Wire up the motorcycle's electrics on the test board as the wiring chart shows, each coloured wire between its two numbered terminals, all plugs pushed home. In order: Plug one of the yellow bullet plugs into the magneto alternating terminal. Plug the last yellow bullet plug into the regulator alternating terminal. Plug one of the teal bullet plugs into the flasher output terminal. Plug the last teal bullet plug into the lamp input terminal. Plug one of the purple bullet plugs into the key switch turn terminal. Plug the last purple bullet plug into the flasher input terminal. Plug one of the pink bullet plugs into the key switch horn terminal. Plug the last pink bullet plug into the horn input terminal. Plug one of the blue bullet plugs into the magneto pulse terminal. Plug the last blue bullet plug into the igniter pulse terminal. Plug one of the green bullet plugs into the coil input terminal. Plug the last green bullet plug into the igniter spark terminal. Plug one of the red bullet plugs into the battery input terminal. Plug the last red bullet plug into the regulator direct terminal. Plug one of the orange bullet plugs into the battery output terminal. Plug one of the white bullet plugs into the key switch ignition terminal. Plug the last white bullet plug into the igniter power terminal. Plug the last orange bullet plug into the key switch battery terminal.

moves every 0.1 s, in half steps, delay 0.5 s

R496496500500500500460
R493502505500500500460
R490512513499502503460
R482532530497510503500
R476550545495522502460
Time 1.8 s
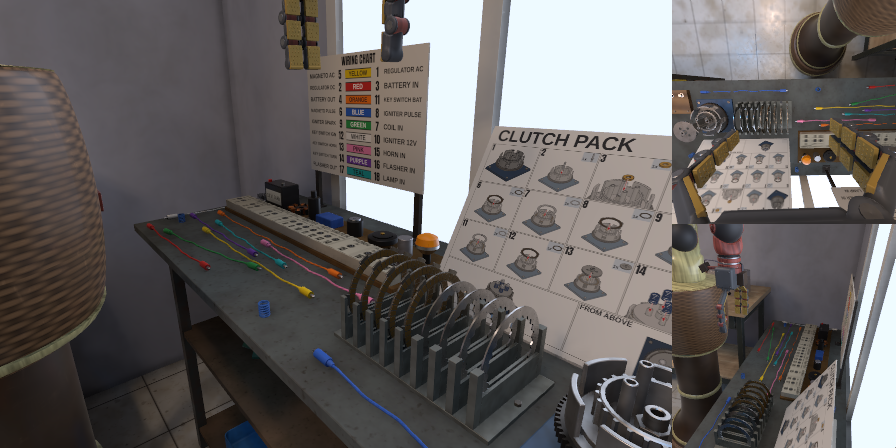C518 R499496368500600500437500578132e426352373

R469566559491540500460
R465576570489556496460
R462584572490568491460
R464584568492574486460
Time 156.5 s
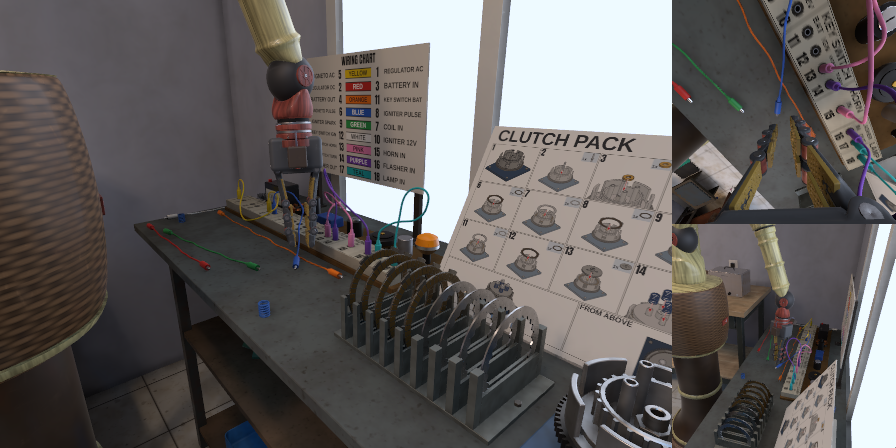C518 R480566431502599489599500517020e439403415

R491536515502512499500
R495528504502506499500
R498516496
R500508496
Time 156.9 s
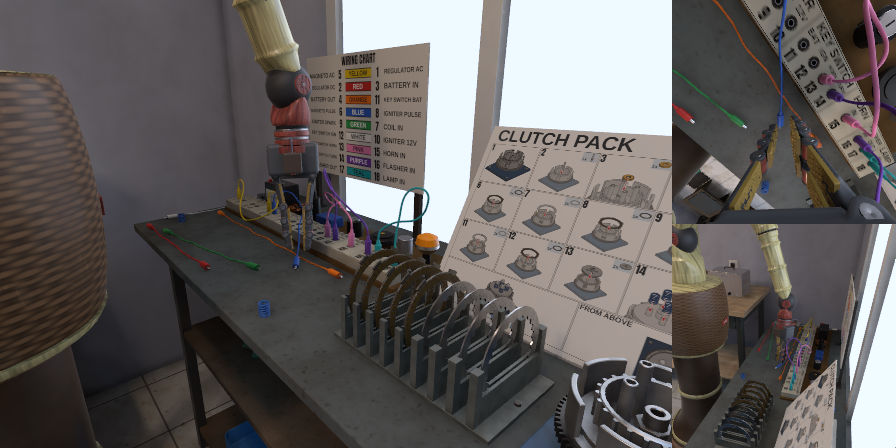C518 R477571436501599490600500505020e438406419

hold
hold
R497500497500500500480
hold
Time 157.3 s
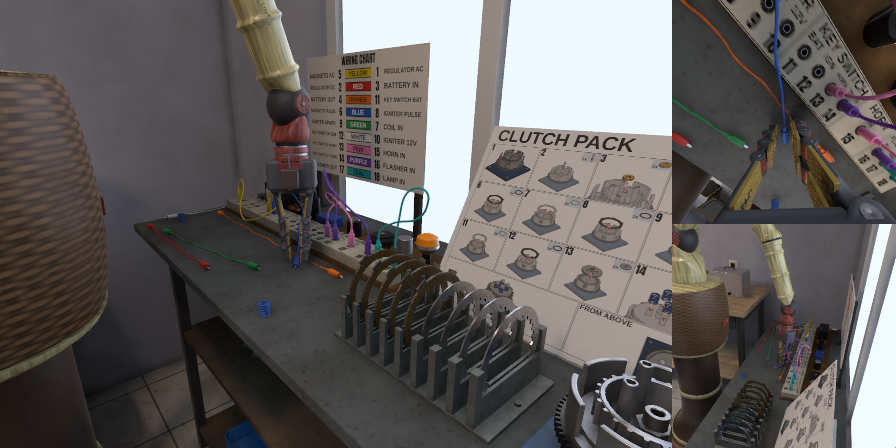C518 R476578439500599489600500497020e440413422

hold
R499500498
hold
hold
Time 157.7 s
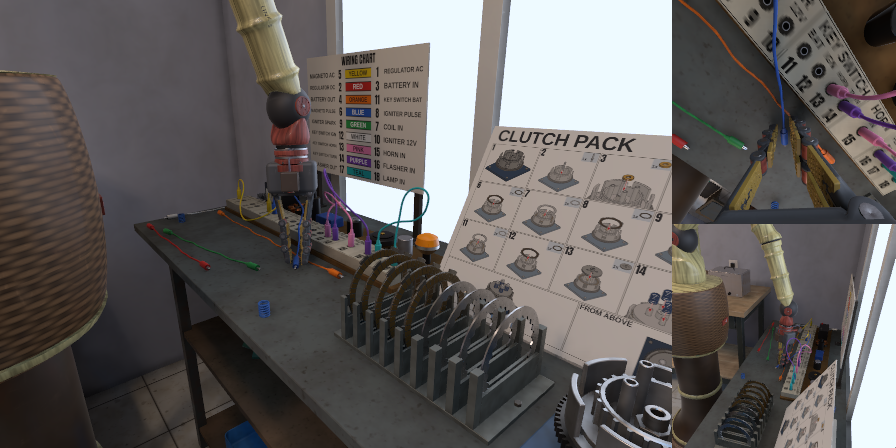C518 R476578439500599490600500497020e440414422

hold
hold
hold
hold
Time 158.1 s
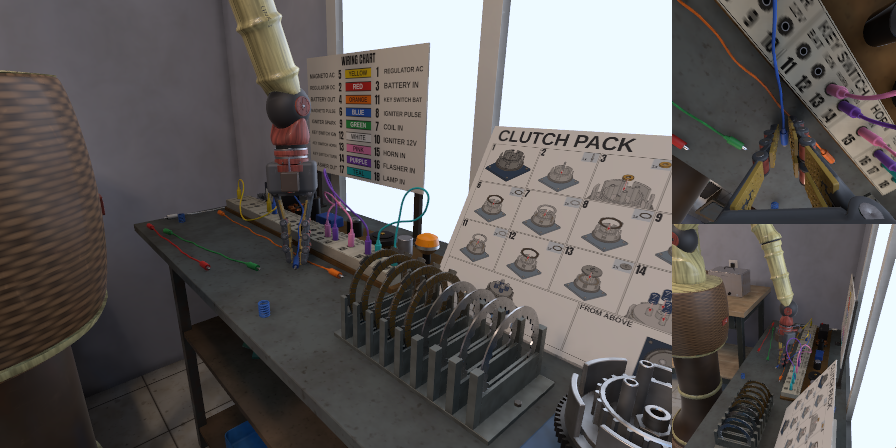C518 R477579439500599490600499497012e440414422

R497484497
R495466498501500502500
R496436500506506504500
R494416501512512512500
R495400504522520521500
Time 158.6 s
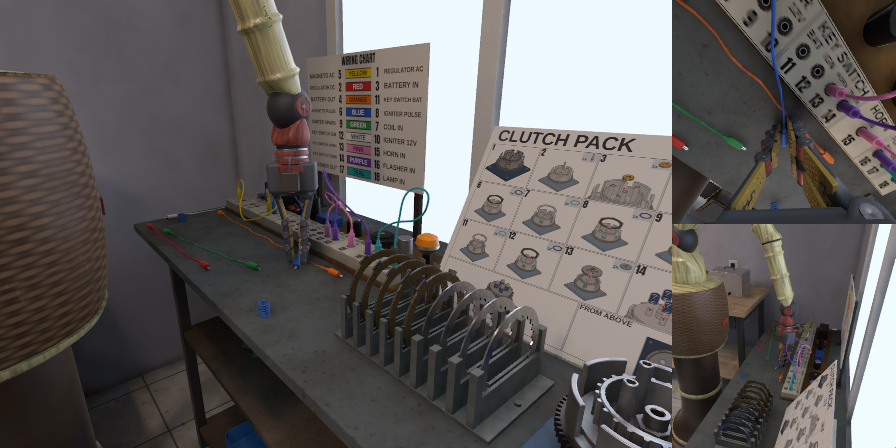C518 R477579439500599490600499497011e440414423

R492398508533528531500
R490406513546534534500
R490418517557538534500
R486428522565538528500
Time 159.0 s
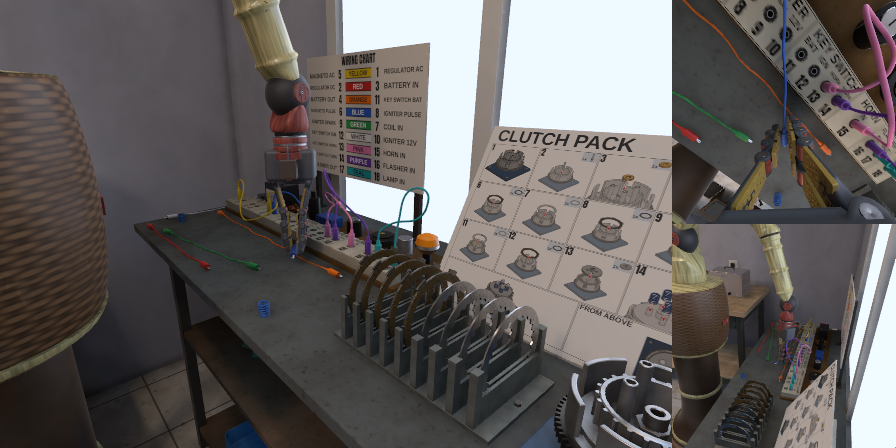C518 R476570439499600492600501495011e439408421

R484432529571540521500
R478444538571540512500
R473458547569542502500
R470480555563542490500
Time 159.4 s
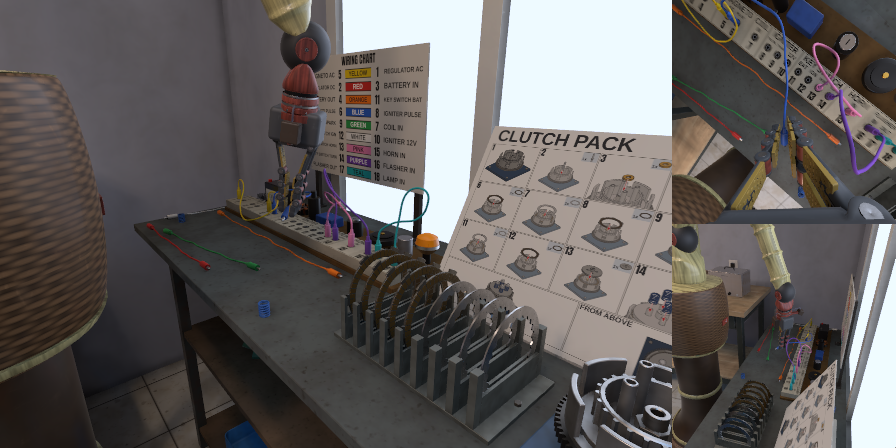C518 R474552442481596518595523478011e438395409

R469498559554542478500
R474516560539540465500e466562522
R480528559524536455500e477558547
R490540557512532447500
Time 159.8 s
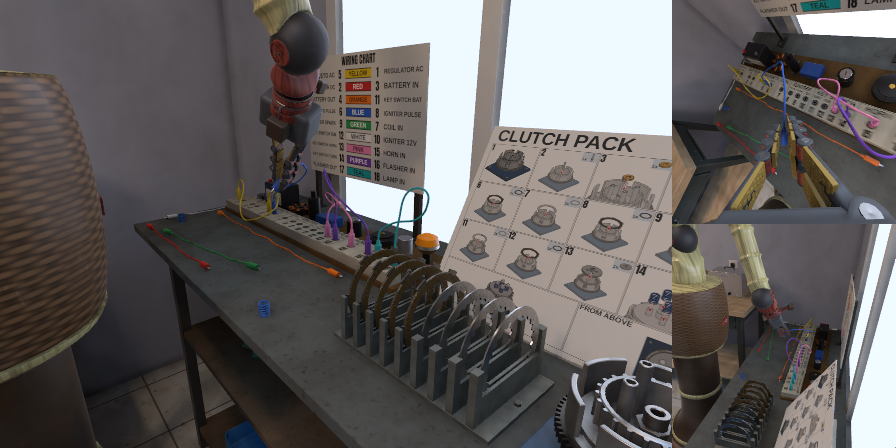C518 R470540448481574564583547470011e436395394

R500552559500526441500
R511560561492520442500
R517566558489514455500e524582610
R518560551493508468500
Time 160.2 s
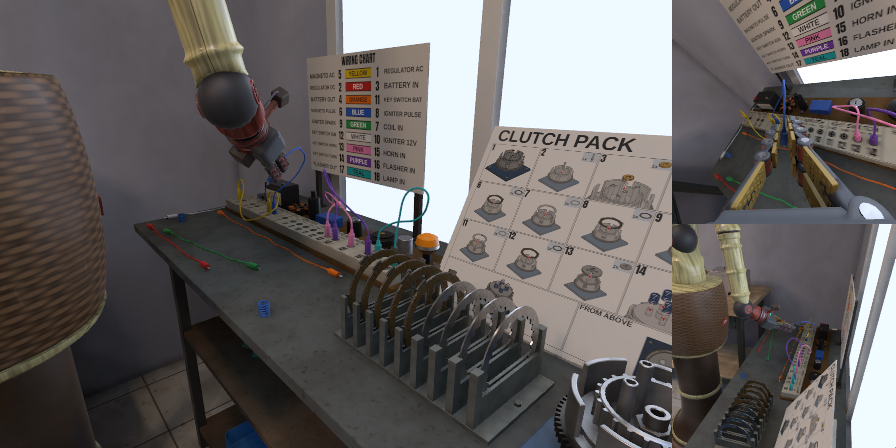C518 R465541460513549586582544463011e428405392

R517548538494504481500e534560572
R512530523e530540548
R503510507499500498500
hold
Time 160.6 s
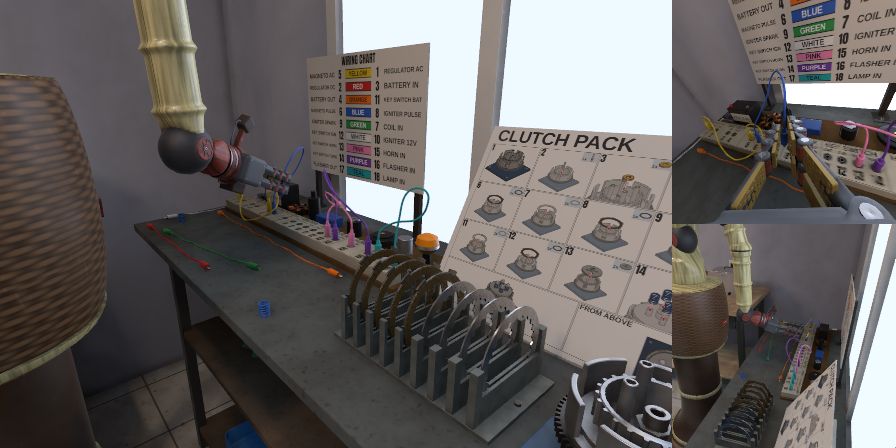C518 R466552473543539582586511450011e425419407

R498496496
hold
hold
hold
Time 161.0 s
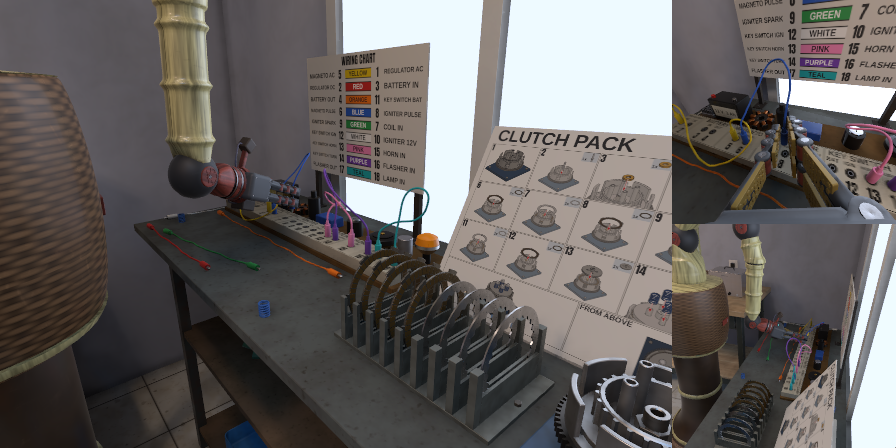C518 R470561480549537579585500448011e431430422

hold
hold
R496500491
R494506485
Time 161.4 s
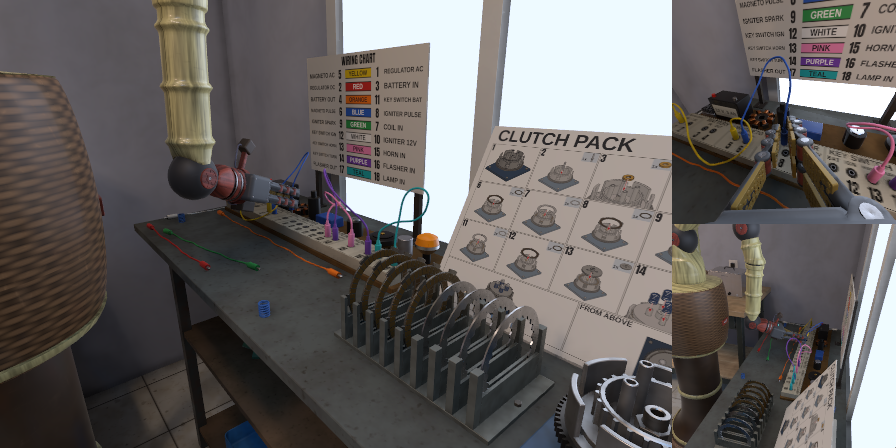C518 R469561480549536579585500448011e432431422

R493512484
R495516489
R498514496
R503508503
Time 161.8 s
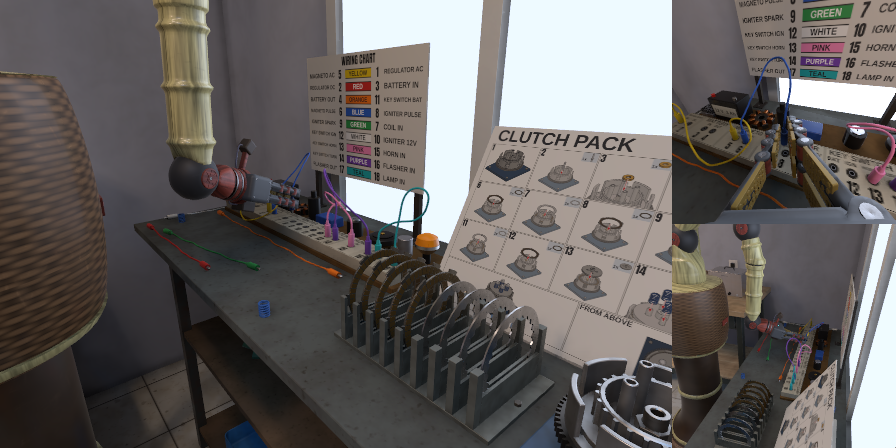C518 R469561480549537579585500448011e432431422

R507500510
R509498516
R509496516
R507496510
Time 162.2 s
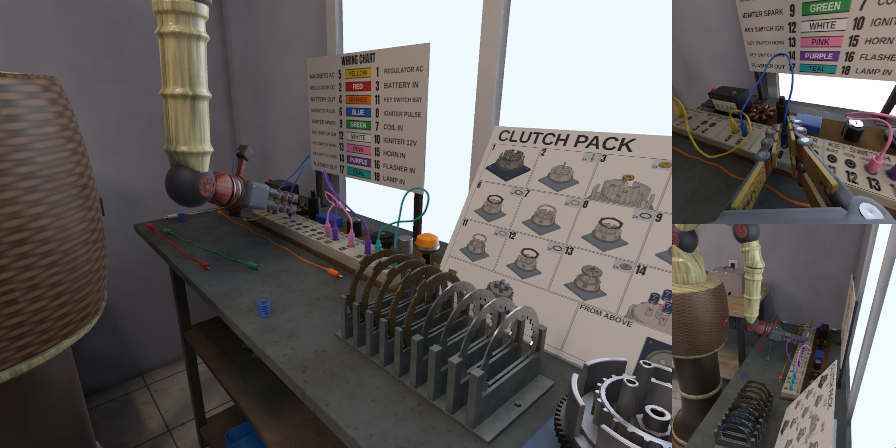C518 R468564478548537579585500448011e433434422

R498496496
R494496485
R494496485
R497498493
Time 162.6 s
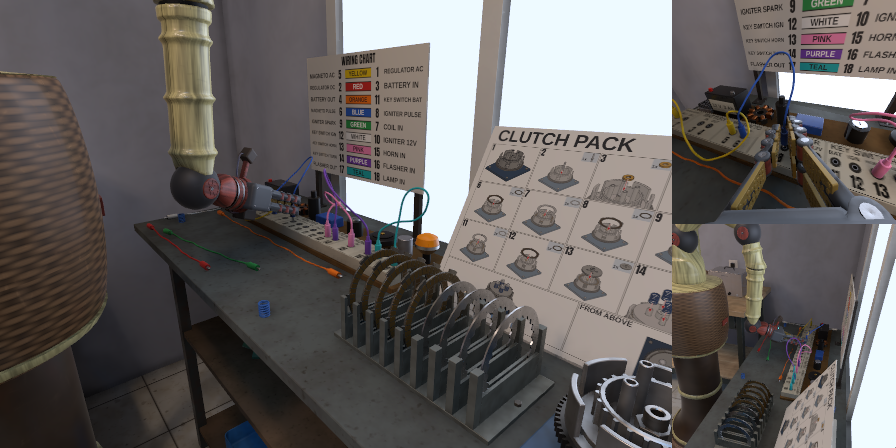C518 R470565481549536579585500448011e433436423

R499502498
R499508498
R498510495
R494514492
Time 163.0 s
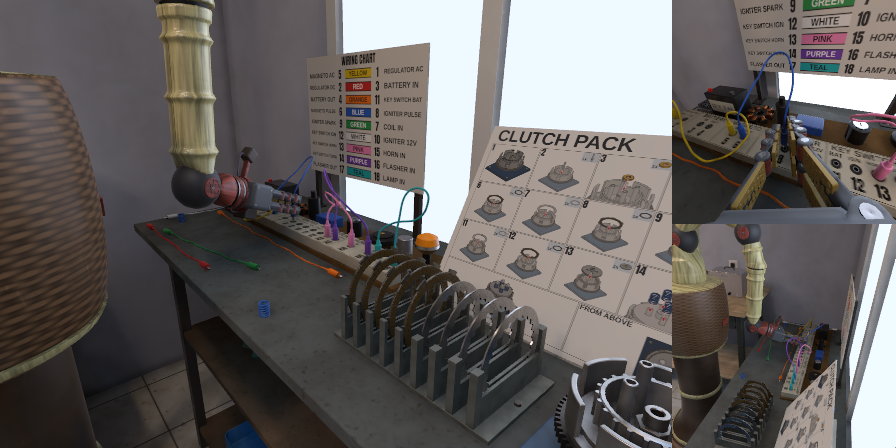C518 R470565480549537579585500448011e433435423

R492516492
R492518492
R492516492
R492516492
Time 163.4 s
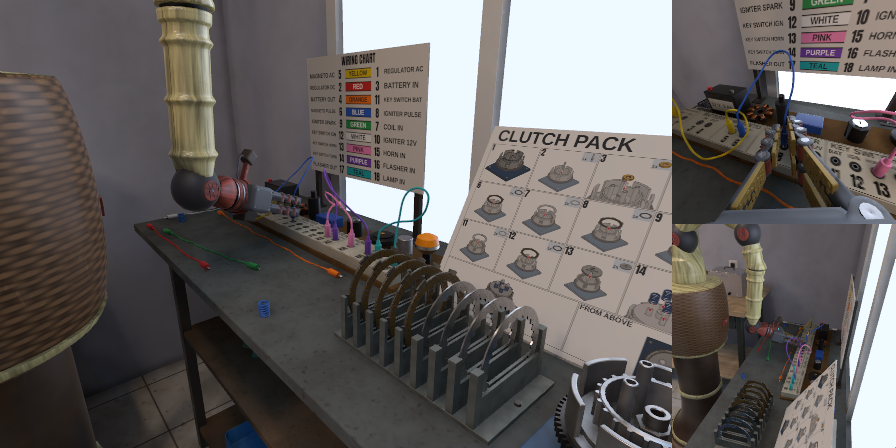C518 R470566480549536579585499448011e433436423

hold
hold
R495504493
R497500497
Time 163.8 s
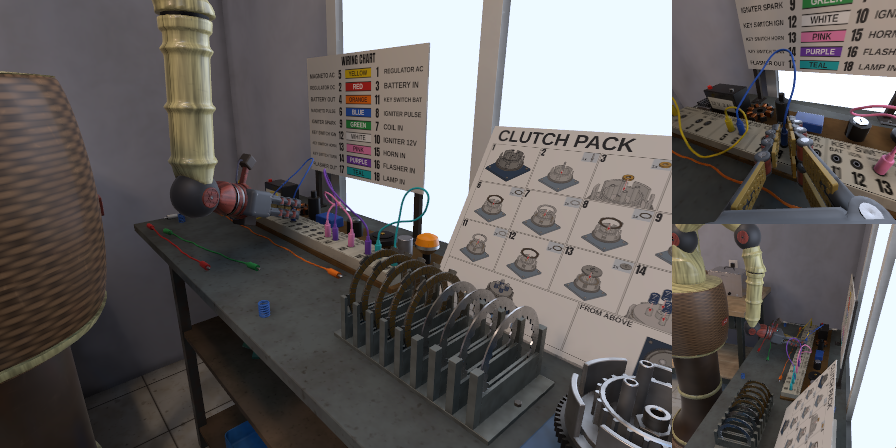C518 R469568480549534580585499448011e433439423

hold
hold
hold
R499496498500500500500
hold
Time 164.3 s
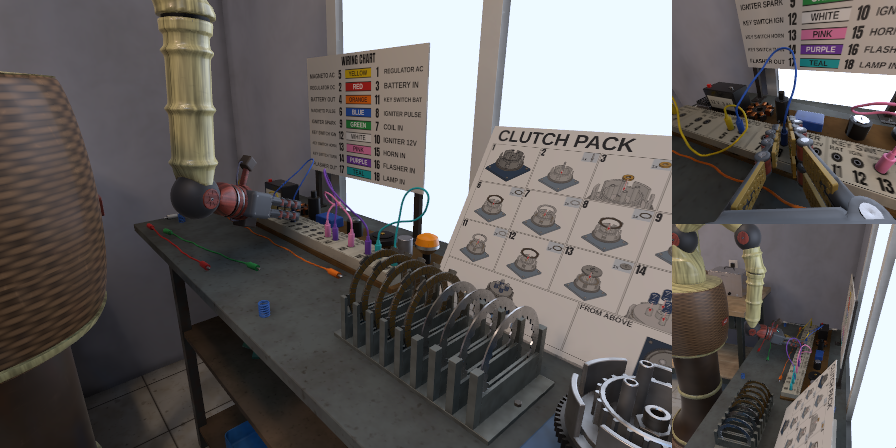C518 R470568480549535580585499448011e433440423

hold
hold
R499496498500500500510
R499496498500500500505
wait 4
R498496496
R492496486501500502500
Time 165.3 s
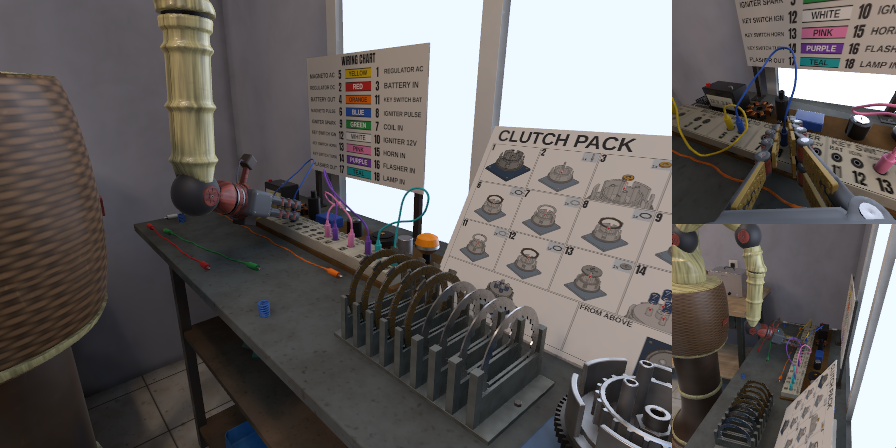C518 R470568480549536579585499448011e433439423

R483494470
R466484452498498501500
R450474437493492499504
R435464432487480495500
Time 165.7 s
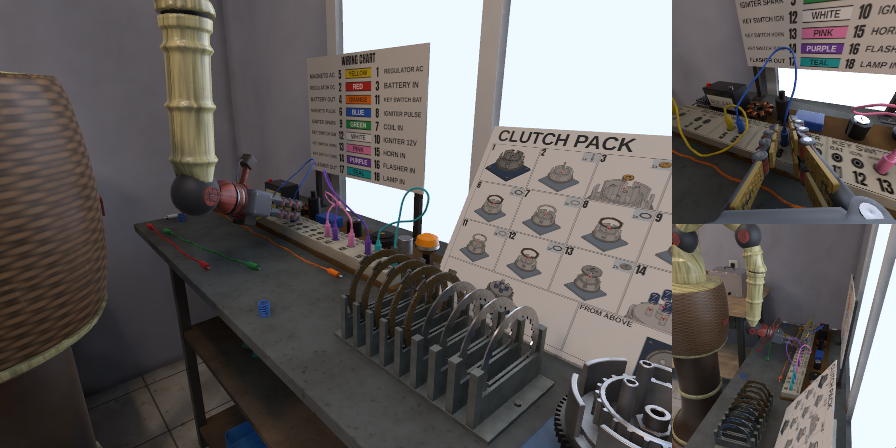C518 R469568480549536579585499448016e433439423

R428460440481468491500
R426462461473450483500
R427466482469432474500
R433472501469420465500
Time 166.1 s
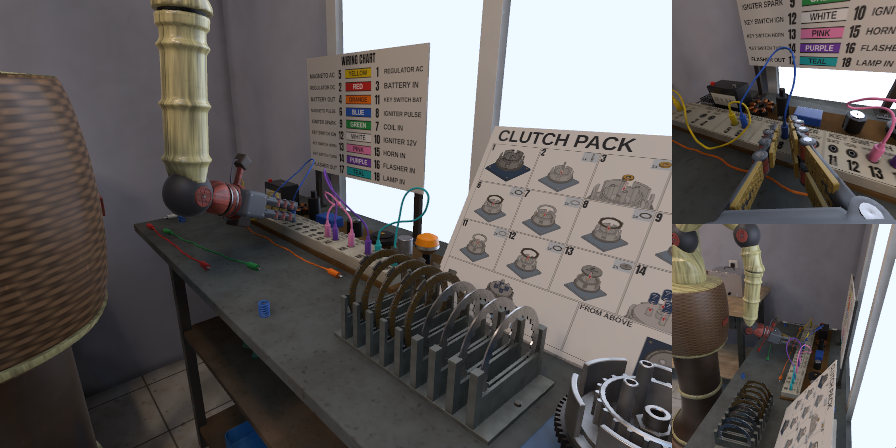C518 R466567475548537579586499448016e433437421

R437480510472414460500
R442484517474412457500
R445484520480410454500
R446486522484408453500
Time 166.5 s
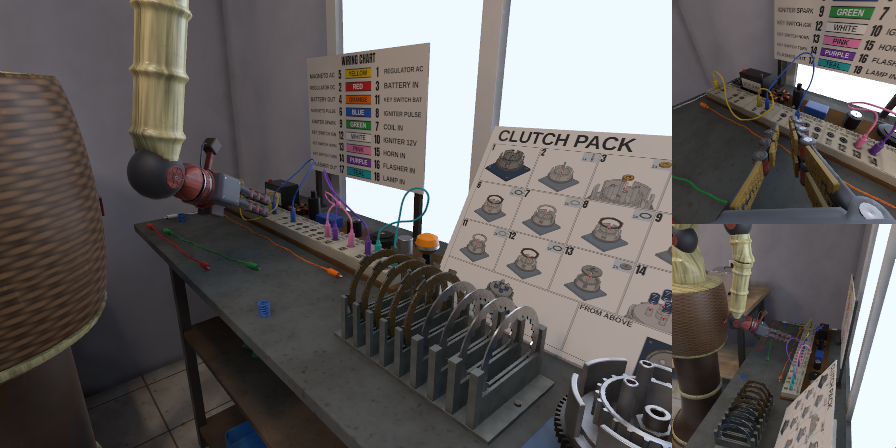C518 R452560464534545582594488468018e435425410

R450488520487406451500
R452492519489406450500
R453492518493406449500
R456492519495406450500
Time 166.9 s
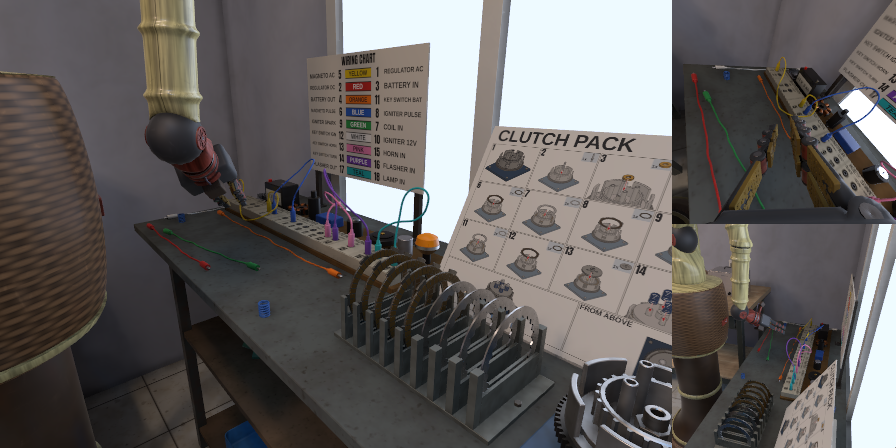C518 R439556465500558582589462527020e434411407

R456492519498404451500
R459492520500402450500
R458496519501402452500
R460496518503402453500
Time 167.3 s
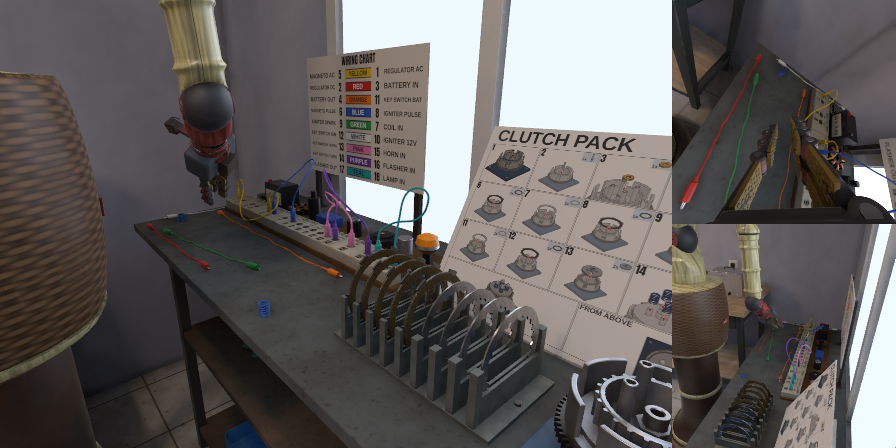C518 R429554469474570566538444574020e430403413

R460496518505402456500
R462496519507402457500
R462500517508400459500
R459504516507398462500
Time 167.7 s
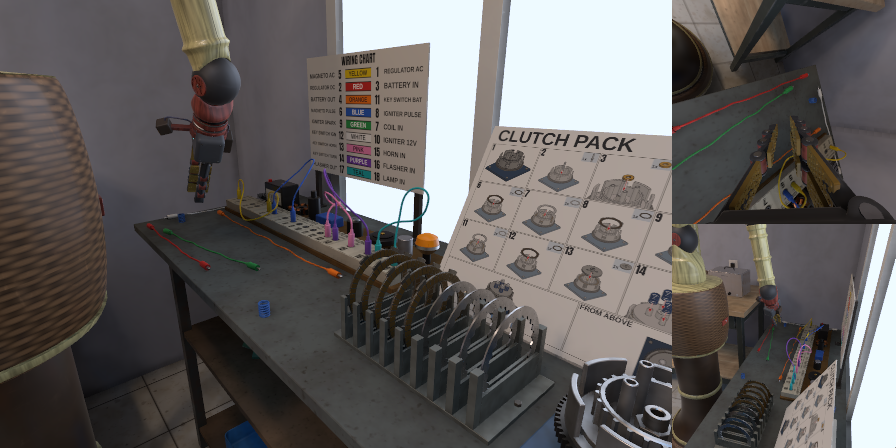C518 R420553473464583543465445576020e421396422

R458506519508400464500
R455518522509404466500
R455532522507410471500
R457544521504426479500
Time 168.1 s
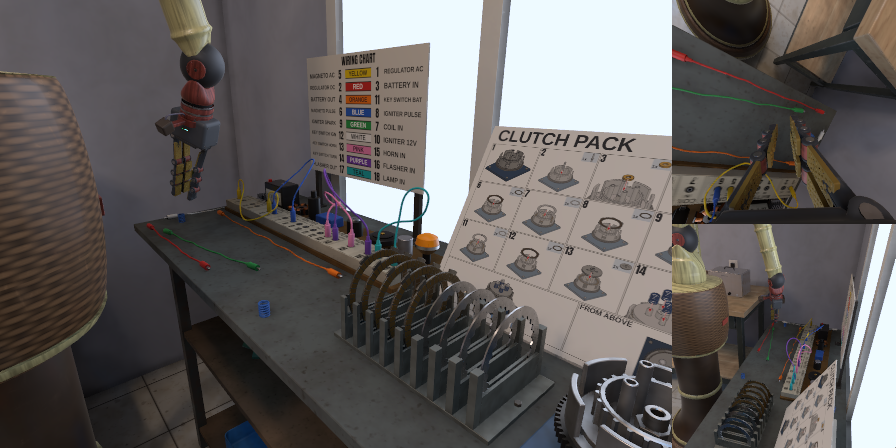C518 R412553478470593522411464529020e409392430

R465550520502446486500
R475546509503468492500
R486534502503486497500
R493516499
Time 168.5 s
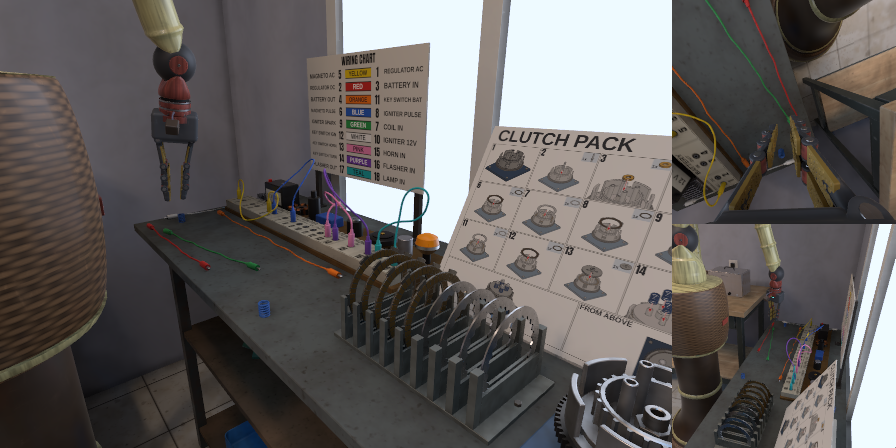C518 R404556482484598510409489460020e398392436

hold
hold
R501496497501500502500
hold
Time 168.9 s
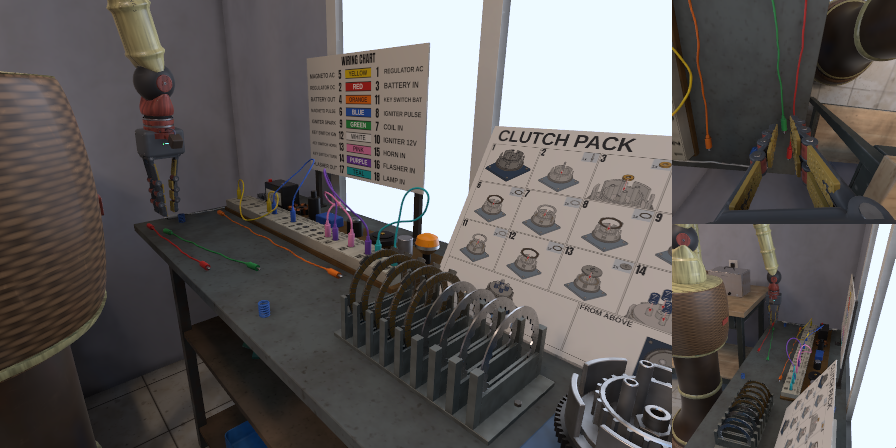C518 R396566486492599506433499426020e391399445

hold
hold
hold
hold
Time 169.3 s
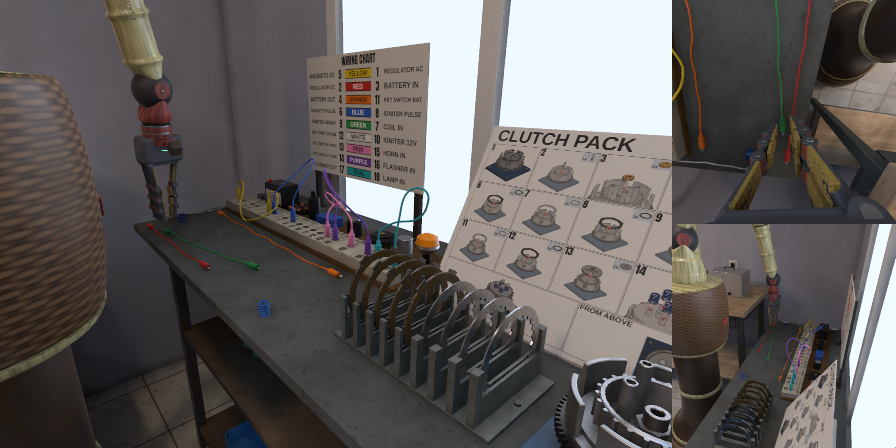C518 R396568487492599507433500425020e391401446

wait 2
R501506497
R502518499
R503534501499500498500
R503540503
R503538501
R501528497
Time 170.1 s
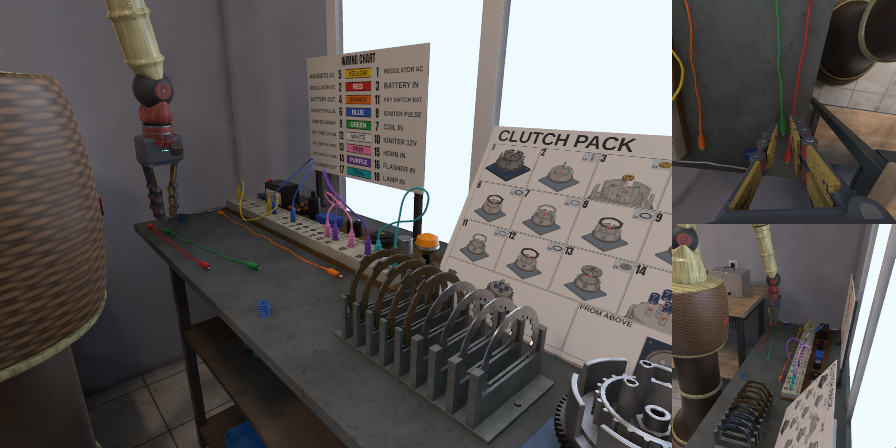C518 R396568487492599507434500425020e391402445

R498514496
R498506495502500499480
hold
R498502495
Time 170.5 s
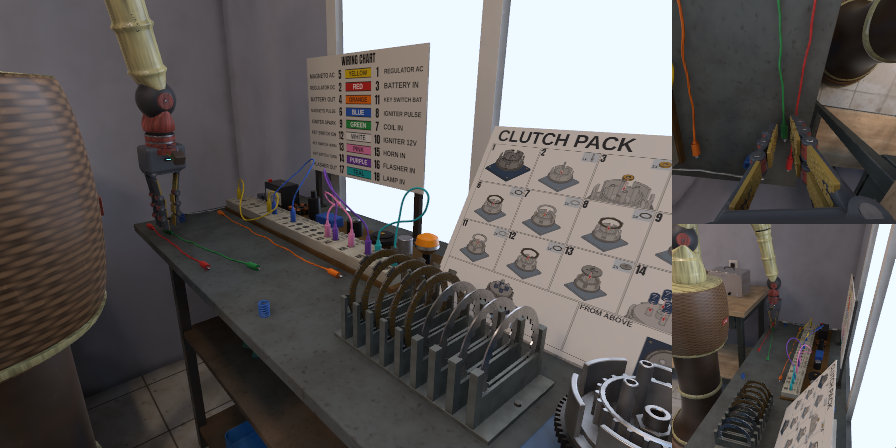C518 R396575487492600506434500425020e392407448

hold
hold
R502500499
hold
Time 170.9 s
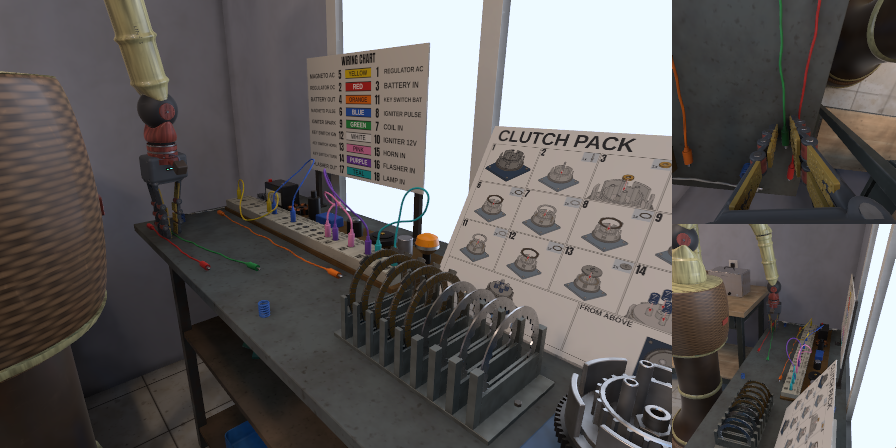C518 R396579487493600507434500425020e392411449

hold
R503484497
R508468492
R518442481495496498500
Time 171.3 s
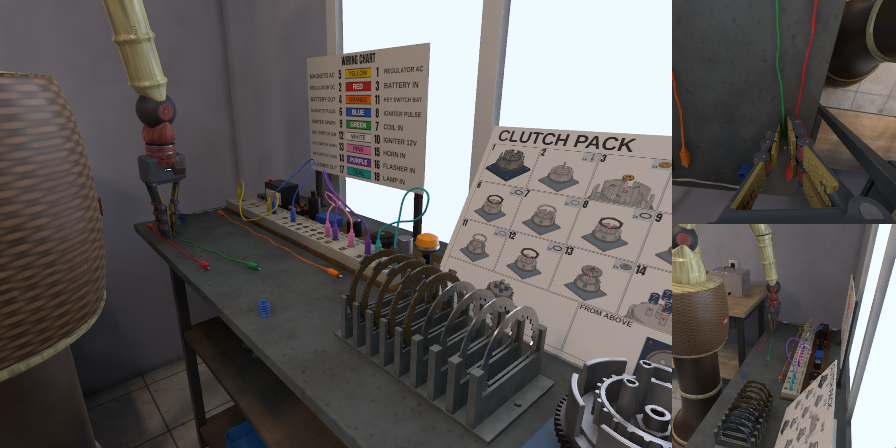C518 R396579487493600506433500425012e392411449

R530426469488488497500
R542422462476478491500
R549432457468470486500
R555448456458462475500
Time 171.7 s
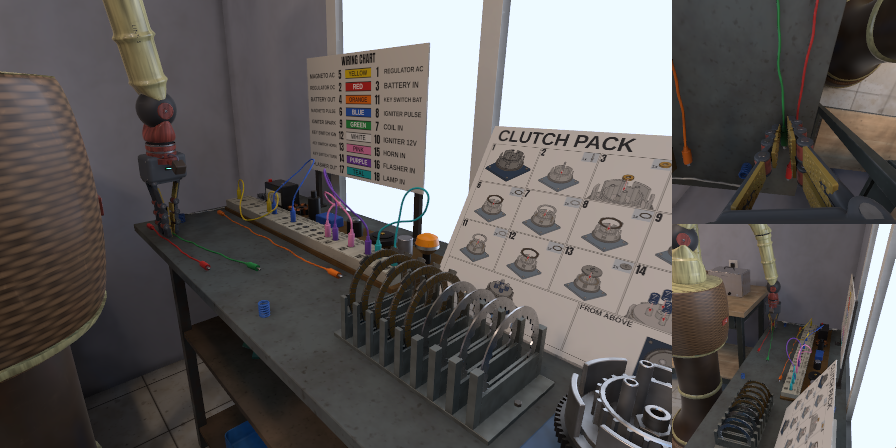C518 R396578487493599507434500425011e392411449

R557462455454454466500
R560472458456448454500e453524538
R560478463457446447500
R561480471463444440500
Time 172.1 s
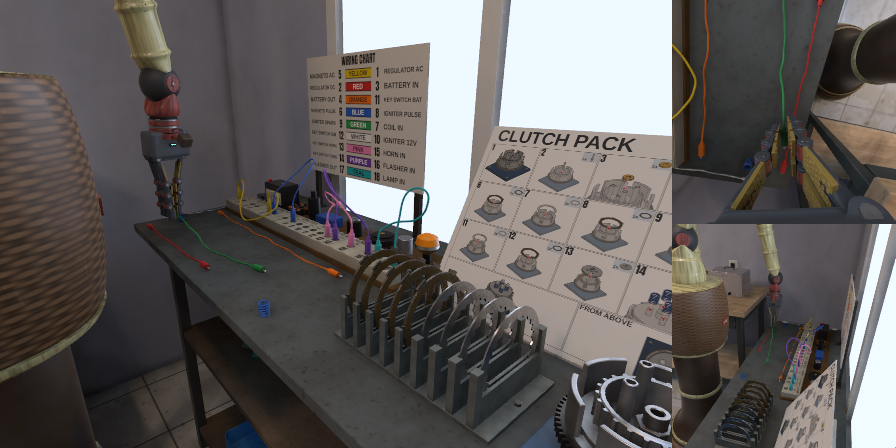C518 R403564481496600497442495419011e394398448

R562482477468442438500
R563482483476440436500
R561484490483438436500
R563486503492436438500
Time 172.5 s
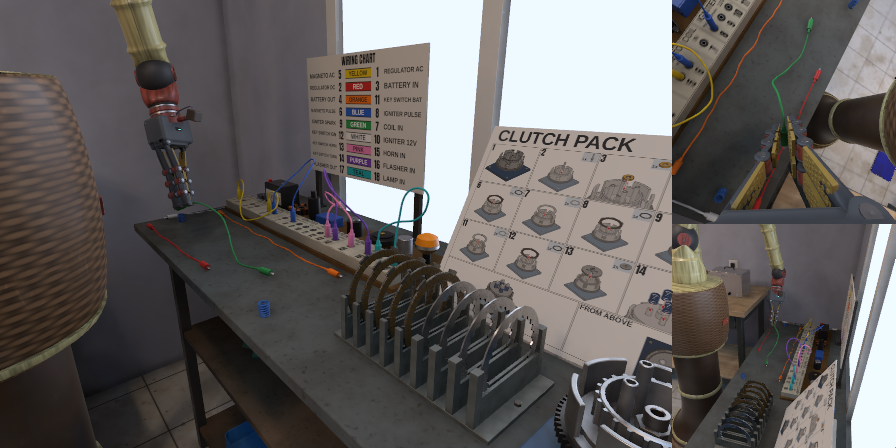C518 R414557472524592471467479408011e390396452

R565488513502434445500
R568490525516434452500
R570492535529434461500
R570500546541440473500
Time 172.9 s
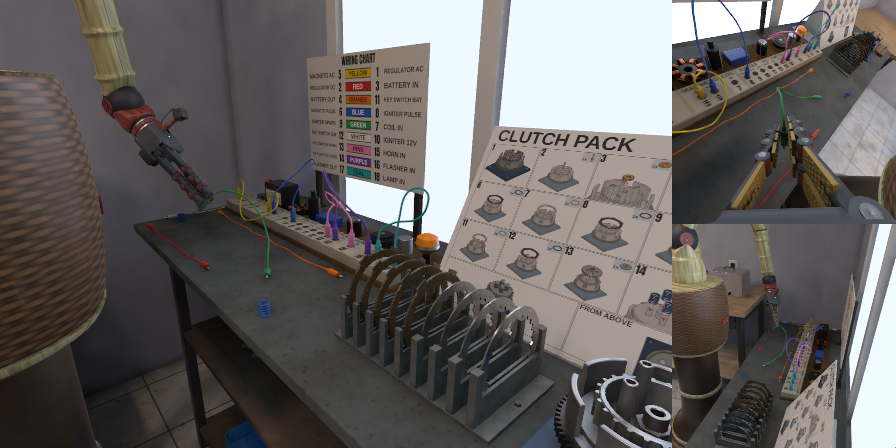C518 R427554469570566472494467406011e378406457

R573510551550448485500
R573522551550460493500
R571532547540472498500
R558534538526484499500
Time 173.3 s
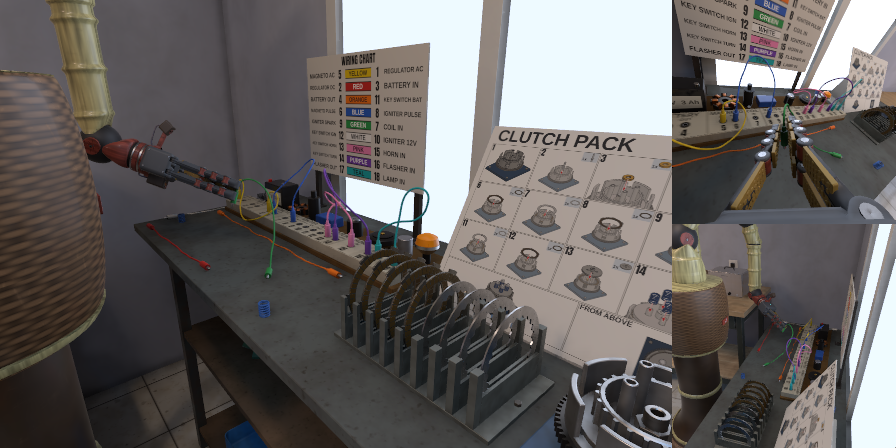C518 R441553472593536510523467408011e374422456

R539528524513494501500e549546511
R521516513
R508506503
hold
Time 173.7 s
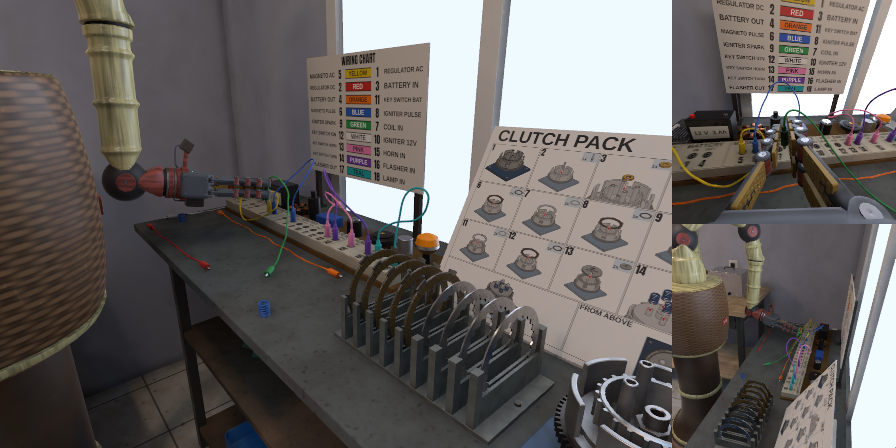C518 R456556483587518547549492413011e392437449

hold
hold
hold
hold
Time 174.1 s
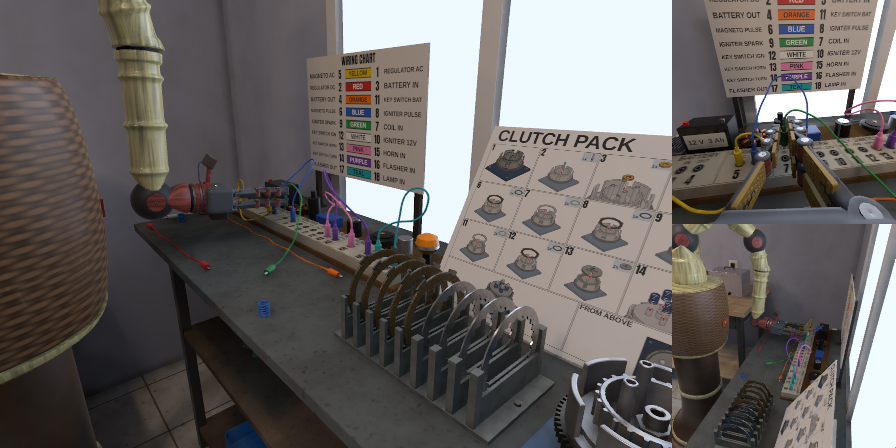C518 R463562488585513552552500415011e403448450

R499502498
R497506497
R497512497
R497514497
R498514496
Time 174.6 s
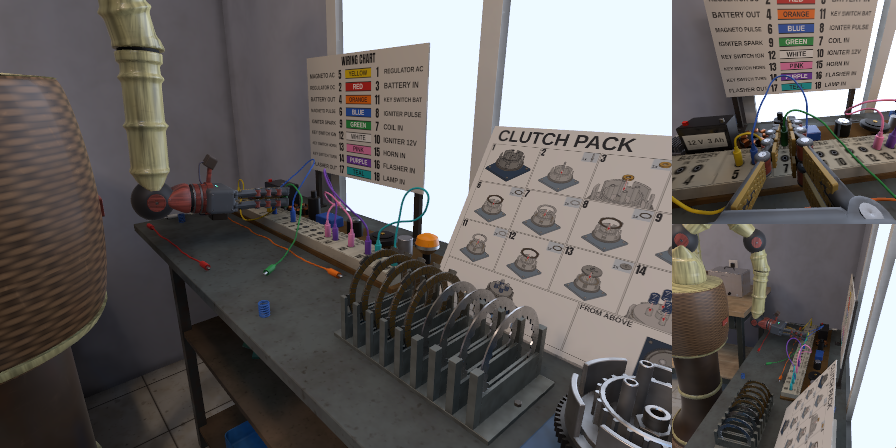C518 R463562488584513552552500415011e403448450

R498510496
R501508497
R499508498
R498510496
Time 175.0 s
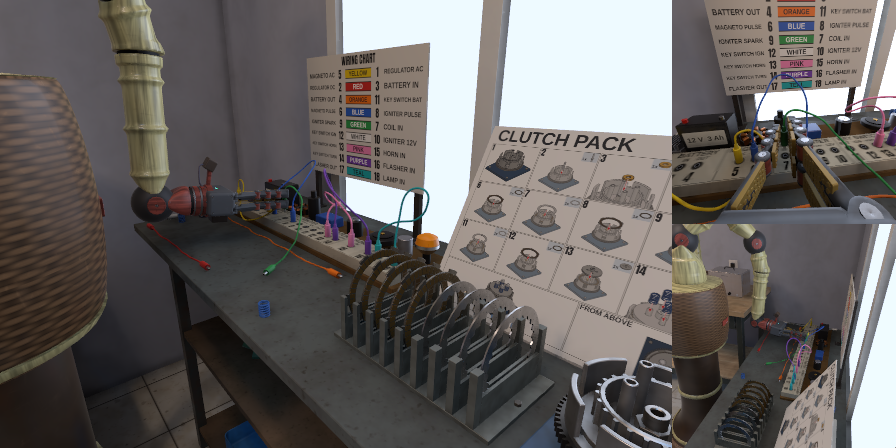C518 R463564488585513552552500415011e403450450

R498514495
R498518495
R498518495
R498516495
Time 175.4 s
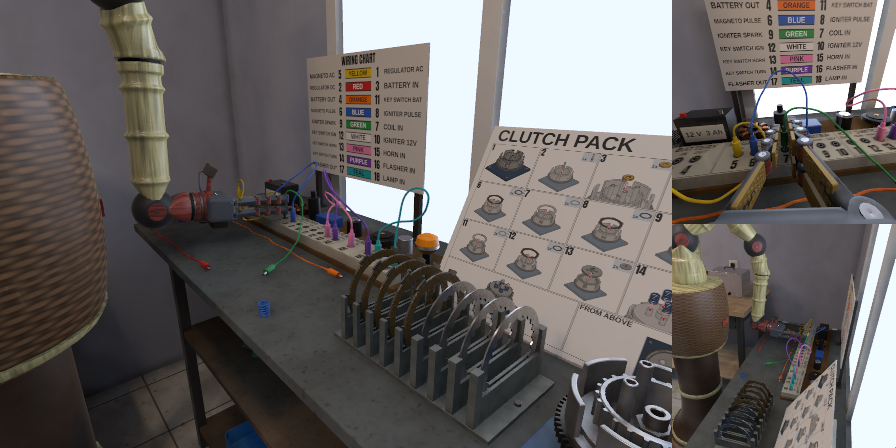C518 R463567487585513552552500415011e403453450

R498512495
hold
hold
R498506496
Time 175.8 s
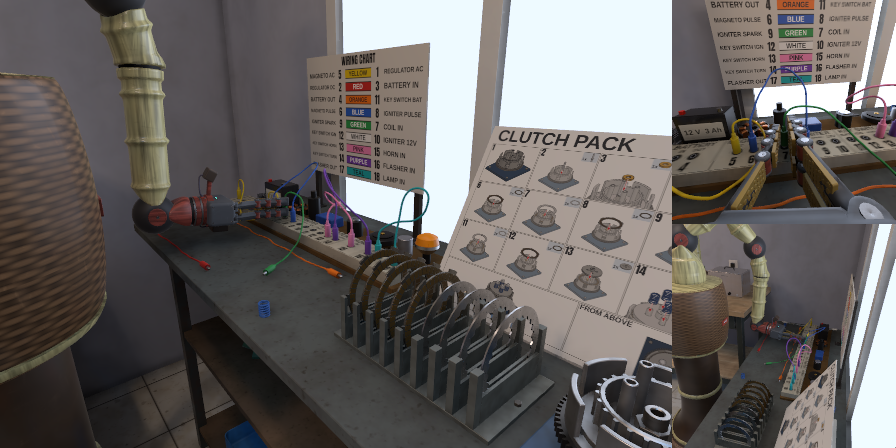C518 R463568487585512552552500415011e403456450

R499502498
hold
hold
R498496496500500500500
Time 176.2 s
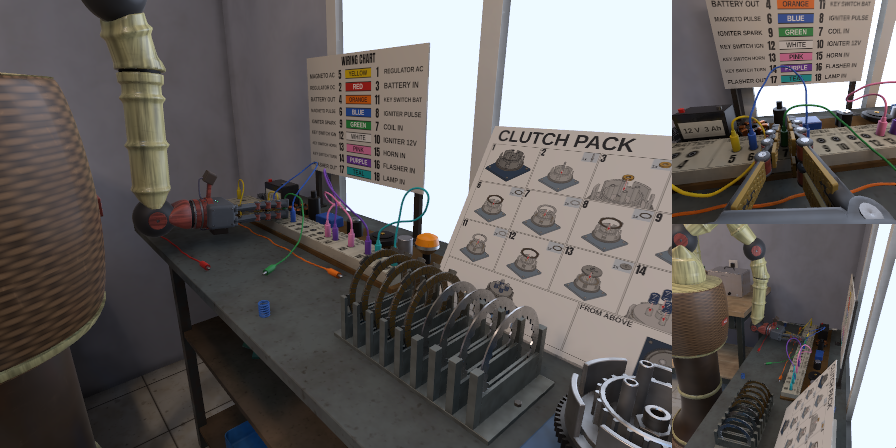C518 R463569487585511552552500415011e403457450

hold
hold
hold
hold
